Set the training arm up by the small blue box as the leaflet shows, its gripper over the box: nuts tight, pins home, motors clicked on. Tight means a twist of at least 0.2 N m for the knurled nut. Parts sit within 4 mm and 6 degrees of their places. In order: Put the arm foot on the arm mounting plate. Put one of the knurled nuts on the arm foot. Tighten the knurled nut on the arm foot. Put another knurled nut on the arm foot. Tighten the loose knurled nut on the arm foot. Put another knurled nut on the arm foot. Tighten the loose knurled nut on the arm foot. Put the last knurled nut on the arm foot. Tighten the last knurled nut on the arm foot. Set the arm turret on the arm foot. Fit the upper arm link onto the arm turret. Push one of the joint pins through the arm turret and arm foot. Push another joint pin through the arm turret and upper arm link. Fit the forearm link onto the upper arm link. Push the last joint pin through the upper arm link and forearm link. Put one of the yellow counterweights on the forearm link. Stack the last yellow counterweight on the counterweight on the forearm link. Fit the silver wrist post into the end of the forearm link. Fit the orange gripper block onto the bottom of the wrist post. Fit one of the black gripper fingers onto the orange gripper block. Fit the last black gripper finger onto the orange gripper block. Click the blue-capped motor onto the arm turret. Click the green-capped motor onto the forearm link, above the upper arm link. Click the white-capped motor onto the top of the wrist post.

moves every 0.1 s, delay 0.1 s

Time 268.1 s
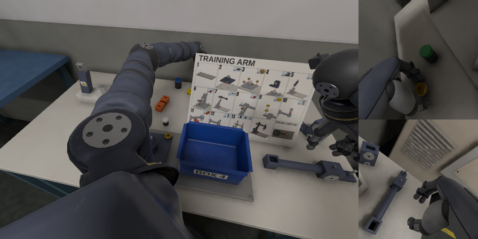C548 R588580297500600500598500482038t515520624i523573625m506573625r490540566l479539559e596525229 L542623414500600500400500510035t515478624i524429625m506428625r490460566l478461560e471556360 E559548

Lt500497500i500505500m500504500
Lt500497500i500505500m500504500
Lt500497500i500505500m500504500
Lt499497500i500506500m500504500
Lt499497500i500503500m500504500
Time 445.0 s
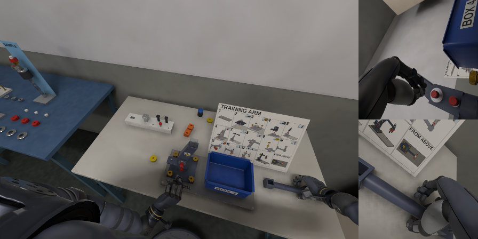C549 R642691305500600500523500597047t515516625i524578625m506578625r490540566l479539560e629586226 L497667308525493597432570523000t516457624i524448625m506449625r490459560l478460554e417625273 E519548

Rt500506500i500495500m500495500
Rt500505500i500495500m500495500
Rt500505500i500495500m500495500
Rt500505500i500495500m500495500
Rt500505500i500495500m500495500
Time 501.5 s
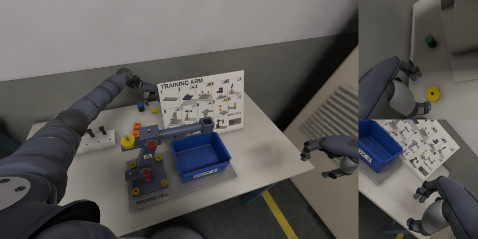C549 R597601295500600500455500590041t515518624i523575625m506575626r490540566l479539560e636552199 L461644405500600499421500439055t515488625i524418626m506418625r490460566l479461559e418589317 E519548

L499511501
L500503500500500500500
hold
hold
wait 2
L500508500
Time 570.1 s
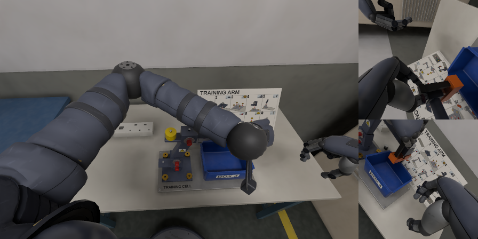C549 R597602295500600500455500589041t515518624i523575625m506575626r490540566l479539560e636553200 L553602320491574566400494492007t515470624i516440626m507455562r490458556l478459551e467557330 E519548

hold
L500509500
L499518500
L499523500
L499523500
L499523500
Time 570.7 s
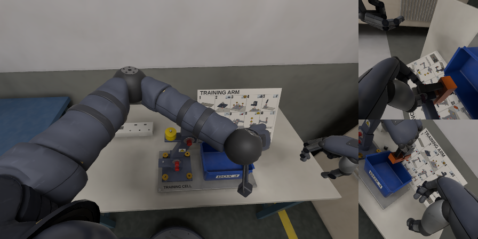C549 R597602295500600500455500589041t515518624i523575625m506575626r490540566l479539560e636553200 L553610320491574566400494492007t515470624i516440626m507455562r490458556l478459551e466562330 E519548

L499521500
L499516499
L499511500
L499505500
hold
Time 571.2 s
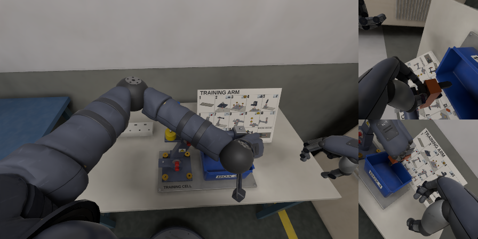C549 R597602295500600500455500589041t515518624i523575625m506575626r490540566l479539560e636553200 L553619320491574566400494492007t515469624i516440626m507455562r490458556l478459551e466567329 E519548

hold
L500500500t501490497i501510497
Lt500499500i500501500
Lt500502500i500499500
Lt500503500i500498500
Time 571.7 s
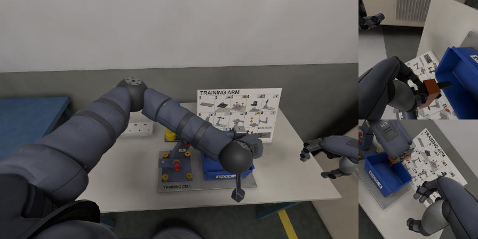C549 R597602295500600500455500589041t515518624i523575625m506575626r490540566l479539560e636553200 L553619320491574566400494492009t515471624i515439626m507455562r490458556l478459551e466567329 E519548

Lt500503500i500497500
Lt500507500i499490500m500500502r500501502l500501501
Lt500505500m500503504l501503503
Li500494499m499501506r500501506l501502505
Lm499500506
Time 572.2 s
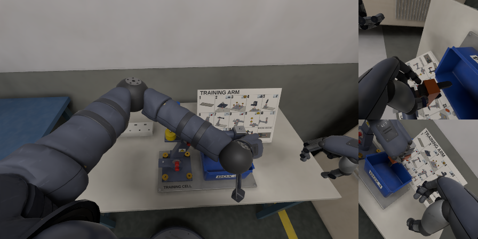C549 R597602295500600500455500589041t515518624i523575625m506575626r490540566l479539560e636553200 L553619320491574566400494492019t515477624i515430626m507456565r490459558l479461553e466567329 E519548

Lm499500506
L500496496m500500506r500500502l500499503
L500489490m500501504r500500502
L501485487m500500502r500500502l500500503e508491500
L502484486m500500501r500500502e511490499
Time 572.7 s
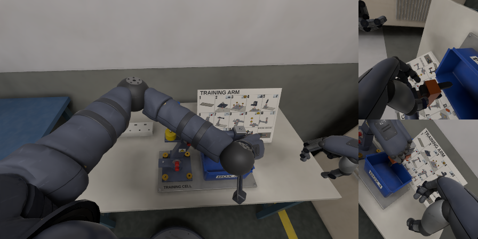C549 R597602295500600500455500589041t515518624i523575625m506575626r490540566l479539560e636553200 L553616317491574566400494493020t515478624i515429625m506457573r490459564l479460558e468565329 E519548

L501488489r500500502
hold
hold
L500500501
hold
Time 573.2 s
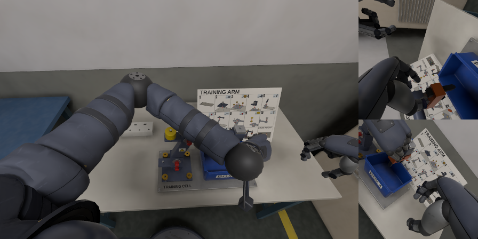C549 R597601295500600500455500589041t515518624i523575625m506575626r490540566l479539560e636553200 L553611314491574566400495492020t515478624i515429625m506457574r490459566l479461559e470563329 E519548

L500494500
L500484499
L500473500
L500463500
L499458500
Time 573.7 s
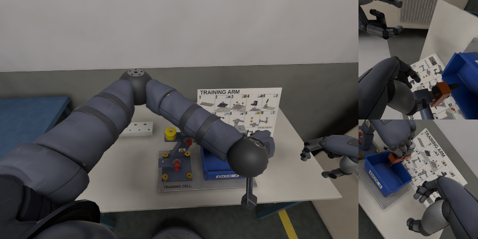C549 R597601295500600500455500589041t515518624i523575625m506575626r490540566l479539560e636553200 L553602314491574566400495493020t515478624i515429625m506457574r490459566l479461559e470557329 E519548

Re499500500 L499459500e501474500
L500466500
L500475500
L500485500
hold
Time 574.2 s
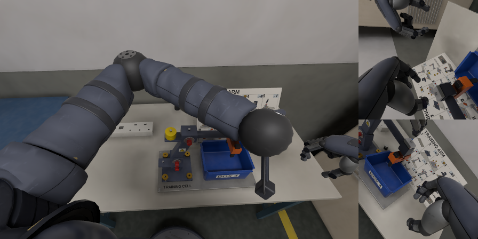C549 R597601295500600500455500589041t515518624i523575625m506575626r490540566l479539560e636553200 L553584314491574566400495493020t515478624i515429625m506457574r490459566l479461559e470548330 E519548

L500499500
hold
hold
R500502500 L500502500
R500509500e500506500 L500508500e500507500
R500517500e500512500 L500517500e500515500
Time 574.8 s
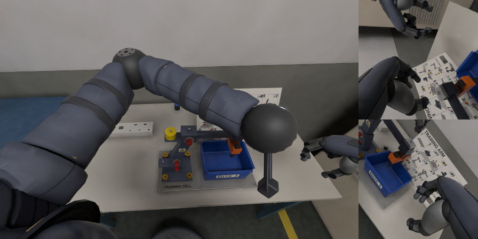C549 R597602295500600500455500589041t515518624i523575625m506575626r490540566l479539560e636554200 L553584314491574566400494492020t515478624i515429625m506457574r490459566l479461559e470549329 E519548

R500520500e500515500 L500521500e500519500
R500517500e500515500 L500518500e500517500
R500516500e500516500 L499516500e500515500
R499515500e500516500 L499515500e500515500
R499514500e500515500 L500514500e500515500
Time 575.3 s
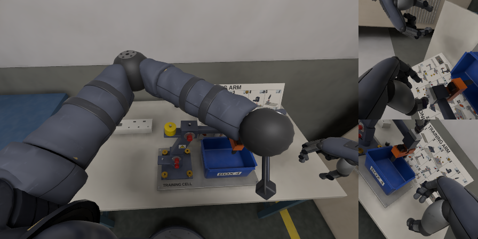C549 R597604295500600500455500589041t515518624i523575625m506575626r490540566l479539560e636554200 L553586313491574566400494492020t515478624i515429625m506457574r490459566l479461559e470550329 E519548

R500514500e500514500 L500514500e500514500
R500513500e500514500 L500513500e500514500
R500510500e500514500 L500510500e500512500
Re500511500 Le500507500
hold
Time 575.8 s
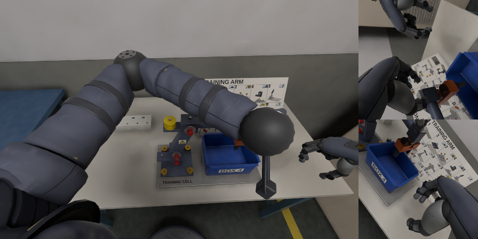C549 R597603295500600500455500589041t515518624i523575625m506575626r490540566l479539560e636553200 L553585313491574566400494492020t515478624i515429625m506457574r490459566l479461559e470549329 E519548

hold
hold
L499501500
hold
Lt500505501i500493502m500499507
Lt500516502i501483502m499494525
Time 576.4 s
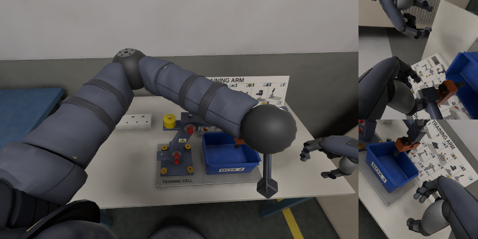C549 R597602295500600500455500589041t515518624i523575625m506575626r490540566l479539560e636553200 L553584314491574566400494492021t515479624i515427626m506457575r490459566l479461559e470548329 E519548

Lt500527500i504475501m498470545
Lt501529498i506477499m498449543
L500500500i506482497m500445525
Li505490498m503466506
Lt500503499m502483500
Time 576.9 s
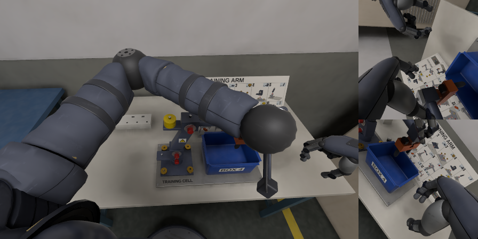C549 R597602295500600500455500589041t515518624i523575625m506575626r490540566l479539560e636553200 L553584314491574566400494492096t515511623i522396625m505400626r490459566l479461559e470548329 E519548

hold
Lt500498500i501501500m501501500
L498495506500499500500t500487502i500509501m500512500
L496488515t500484501i500511500
L493482527500498500500t500485501m500512500
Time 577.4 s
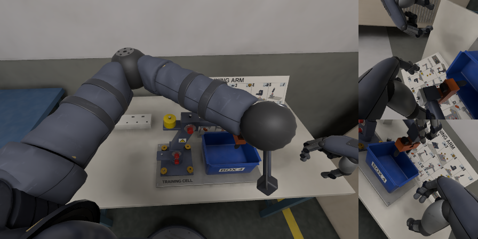C549 R597602295500600500455500589041t515518624i523575625m506575626r490540566l479539560e636553200 L552582317490574566401494491082t515502625i523405626m506405625r490459566l479461559e468547330 E519548

R499500500 L489479538500497500500t500489500i500508499m500512500
L485479547499497499500i500510500
L481483553499497499500t500495500i500506500m500505500
L479488556500497499500i500505500m500502500
L478493556500497499500t500495500i500501500m500503500
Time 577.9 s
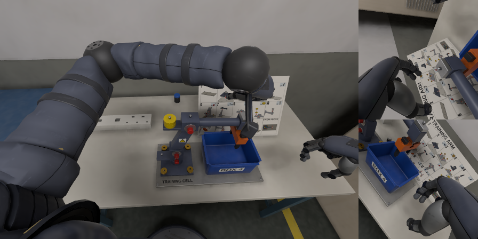C549 R597602295500600500455500589041t515518624i523575625m506575626r490540566l479539560e636553200 L542572345487575565401495485059t515490625i523416625m506416625r490459566l479461559e451545332 E519548

L477499555500496499500t500501500m500501500e469504500
L477504555500496499500t500494499i500504500m500504499r500500499l500500499e471505499
L476507555500496499500t500501500i500501500m500499500r500501500l501500500
L475511554500496500500
L475516553500496499500r500500501l500500501
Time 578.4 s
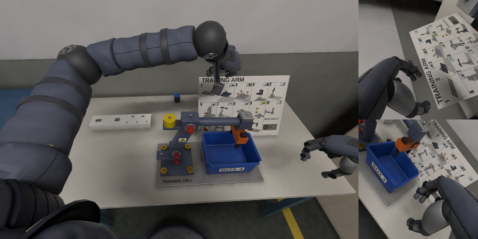C549 R597601295500600500455500590041t515518624i523575625m506575626r490540566l479539560e636553200 L530574372483576563402496478055t515487624i523418625m506418625r490460566l479461559e436548332 E519548

L475520551500497499500
L475523549501497499500t500501500
L475526548501496499500
L475531546500496499500e493512498
L476534543500496499500
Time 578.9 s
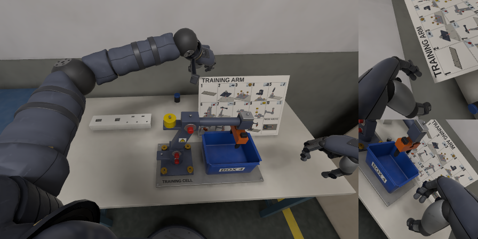C549 R597601295500600500455500590041t515518624i523575625m506575626r490540566l479539560e636553200 L514590402479576561404498471057t515489625i523417625m506417625r490460566l478461560e431556331 E519548

L477537540500496499500
L478541537500497499500
L479545532501497499500
L481549528501496499500
L483553522500496499500
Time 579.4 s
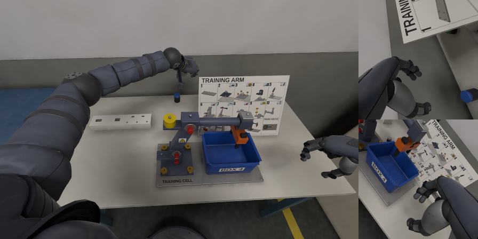C549 R597602295500600500455500590041t515518624i523575625m506575626r490540566l479539560e636553200 L503612419476576560406499465057t515489625i523417625m506417625r490460566l478461560e433567330 E519548

L485556516500497499500
L488554509500498500500e510520496
L492549503500498500500
L495538500501498499500
L497528498
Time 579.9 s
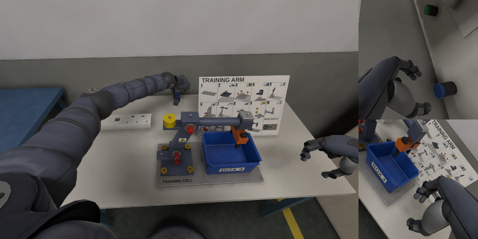C549 R597601295500600500455500589041t515518624i523575625m506575626r490540566l479539560e636553200 L496640423474577559408500460057t515489625i523417625m506417625r490460566l478461560e438578328 E519548

L498515498500499500500
L500506499
L501500500
hold
hold
L499503504
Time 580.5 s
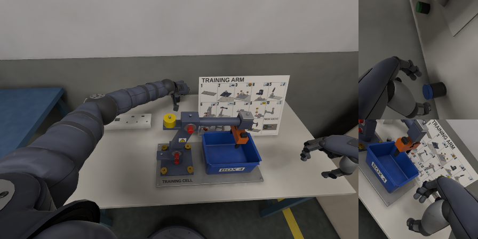C549 R597601295500600500455500589041t515518624i523575625m506575626r490540566l479539560e636553200 L496643423474577558409500459057t515489625i523417625m506417625r490460566l478461560e439580327 E519548

L498508509
L498513512
L497515514
L496513512
L496510509501500500500
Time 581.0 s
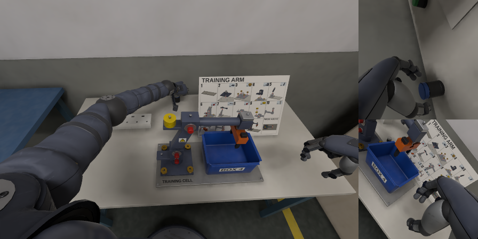C549 R597601295500600500455500590041t515518624i523575625m506575626r490540566l479539560e636553200 L495648428474577558409500459057t515489625i523417625m506417625r490460566l478461560e451582327 E519548

L497507505
hold
hold
Lt500499500i500501500m500501500
Lt500495500i500505500m500505500
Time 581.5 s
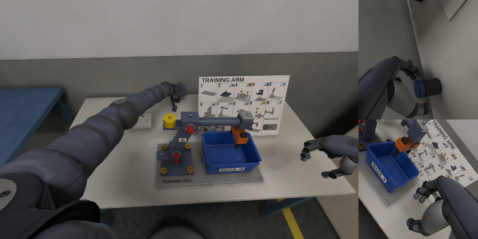C549 R597601295500600500455500589041t515518624i523575625m506575626r490540566l479539560e636553200 L494651430474577559409500459057t515489625i523417625m506417625r490460566l478461560e456584326 E519548

hold
Lt500495500i500505500m500505500
Lt500496500i500505500m500505500
Lt500496500i500505500m500505500
Lt500496500i500505500m500505500
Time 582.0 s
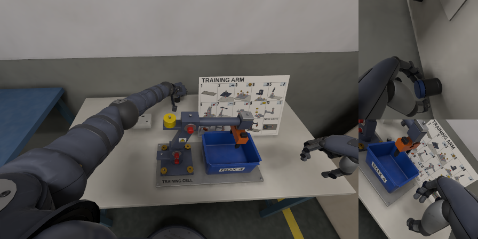C549 R597601295500600500455500589041t515518624i523575625m506575626r490540566l479539560e636553200 L494651430474576559409500460042t515482625i523425625m506425625r490460566l478461560e456584326 E519548

Lt500496500i500505500m500505500
Lt500496500i500505500m500505500
Lt500495500i501500500m500505500
Lt499500500i500499500m500505500
Lt500498499i500502499m500501499
Lt501486497i499508499m500506498r500500498l501500498
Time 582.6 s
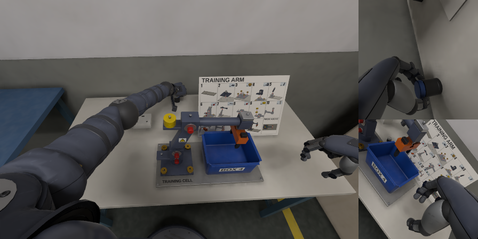C549 R597601295500600500455500589041t515518624i523575625m506575626r490540566l479539560e636553200 L494651430474576559409500460035t515480625i524428625m506431626r490460566l478461560e456584326 E519548

Lt502477494i499512498m500509496r500500497
Lt501481495i499509498m500508497l501500497
Lt501480495i499510498m500509497r500500497
Lt501480495r500500497l500500497
Lt502479494i498511497r500500497
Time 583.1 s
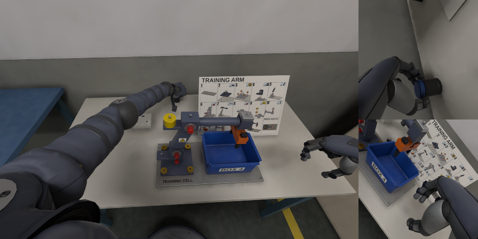C549 R597601295500600500455500589041t515518624i523575625m506575626r490540566l479539560e636553200 L494651430474577559409500459031t515477624i524430625m506432625r490460562l479461556e456584326 E519548

Lm500510496r500500497l500500498
Lt502478494r500500497l500499498
L500494499500501500500i499512497l500499498
L498485497500503500500t502477494m499511496r500499498l500499498
L494479490500508500500t502475493i499513497r500499498l500499498
L488478478500514500500t503472491i498514496m499513495e441487502
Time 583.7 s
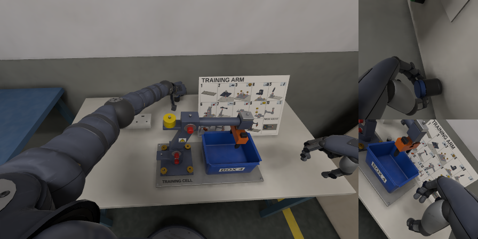C549 R597601295500600500455500589041t515518624i523575625m506575626r490540566l479539560e636553199 L493647429476576560407500463031t515477624i524430625m506432625r490460558l479459553e445581327 E519548

L482477467500518499500r499499499e432487496
L477477457499522499500l500499499e429489487
L474477450499524500500i498515496r499499499
L473478448500524500500
L473481447499524500500
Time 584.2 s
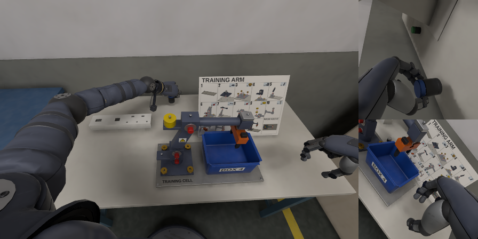C549 R597601295500600500455500589041t515518624i523575625m506575626r490540566l479539560e636553199 L483635408499576564400499499030t516476624i524430625m506432625r490458556l478458551e409576318 E519548

L473482447499523500500
L473484447499523499500e458489470
L472486446499523500500
L473486447499522500500
L473487447499522500500t502473491r500499500
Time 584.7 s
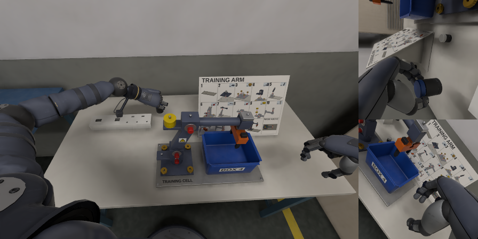C549 R597601295500600500455500589041t515518624i523575625m506575626r490540566l479539560e636553200 L470627378525577558409499541030t516476624i524430625m506432625r490458556l478458551e386570301 E519548

L473489446499523500500
L474490446499524499500
L475491446500524499500
L476492446500525500500
L478494447499526500500
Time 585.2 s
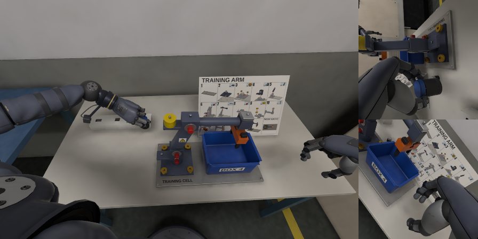C549 R597601295500600500455500589041t515518624i523575625m506575626r490540566l479539560e636553200 L457621348547577543434499575030t516476624i524430625m506432625r490457556l478458551e375560286 E519548

L481496449499526500500
L485498456499525500500
L491500468499522500500
L501503480499516500500
L514504491500508500500
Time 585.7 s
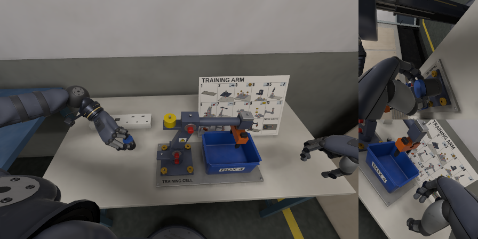C549 R597601295500600500455500589041t515518624i523575625m506575626r490540566l479539560e636553200 L450620324560578518472500596030t516476624i524430625m506432625r490457556l478458551e372556283 E519548

L526506499500503500500
L538507502e513519522
L546508502t501473492e517523525
L547508503e520526525
L540508502e520523522
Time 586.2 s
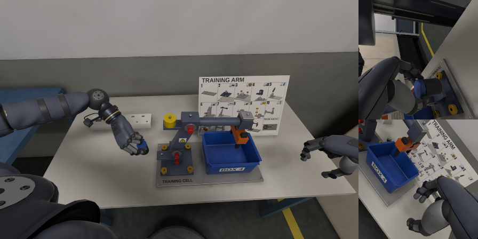C549 R597601295500600500455500590041t515518624i523575625m506575626r490540566l479539560e636553200 L471625324561578515477500597030t515476624i524430625m506432625r490457556l478458551e380567294 E519548

L529505501e515514516
L517503500
L507501500
hold
hold
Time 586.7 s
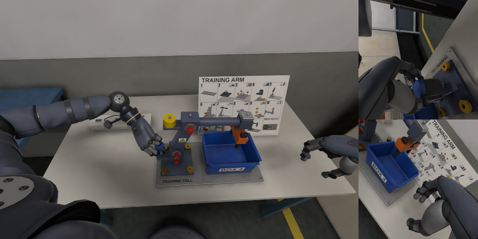C549 R597601295500600500455500589041t515518624i523575625m506575626r490540566l479539560e636553200 L479627325561578515477500597030t515477624i524430625m506432625r490457556l478458551e385572299 E519548

L501505500499500502500
L502510500499500505500
L502509500499500504500
L501506500
L499506500
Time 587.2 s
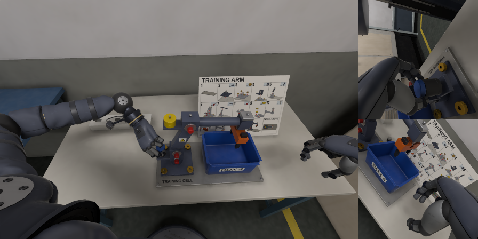C549 R597601295500600500455500589041t515518624i523575625m506575626r490540566l479539560e636553199 L480631325557581514477500597030t515477624i524430625m506432625r490457556l478458551e386574300 E519548

L499506500
hold
hold
hold
Lt503463485i497520493m500517493
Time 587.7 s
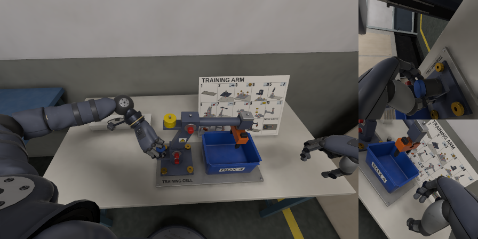C549 R597601295500600500455500589041t515518624i523575625m506575626r490540566l479539560e636553200 L480633325557581514477500597030t515477624i524430625m506432625r490457556l478458551e387574300 E519548

L500500499t504461484i497522493m500518493
L500503499t504459483i497524492m500520492
L500506500
L499508500
L499510500
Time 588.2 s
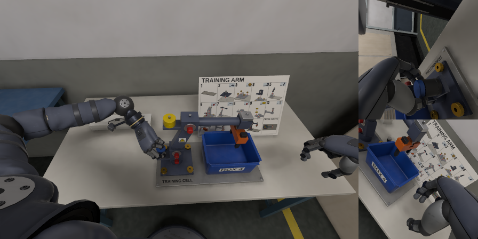C549 R597601295500600500455500589041t515518624i523575625m506575626r490540566l479539560e636553200 L480634325558580514477500597029t513476624i524431625m507433625r490457556l478458551e387575301 E519548

L499509501t507458482
hold
Lt507458482i498521494
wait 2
L500504501
L500500501
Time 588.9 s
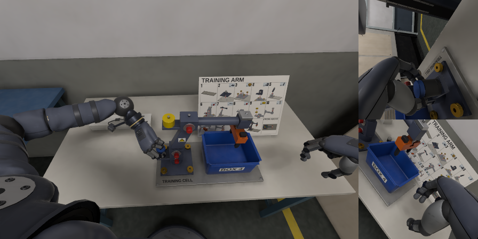C549 R597601295500600500455500589041t515518624i523575625m506575626r490540566l479539560e636553200 L480634325558580514476501597029t513477624i524431625m507433625r490457556l478458551e387575301 E519548

L500497501
L499495500
L499495500t505458482i496522493m498520491
hold
hold
L500498500
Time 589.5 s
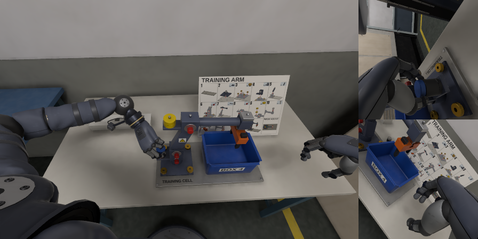C549 R597601295500600500455500589041t515518624i523575625m506575626r490540566l479539560e636553199 L480633324557581513477500597030t515476624i524430626m505432625r490457556l478458551e387575300 E519548

L500500500t502468489i498518495m500516494
Lt500489498i499506499m500506499
L500500500t500501500i500499500m500499500
Lt500502500i500498500m500498500
Lt500502500i500497500m500497500
Lt500503500i500496500m500496500
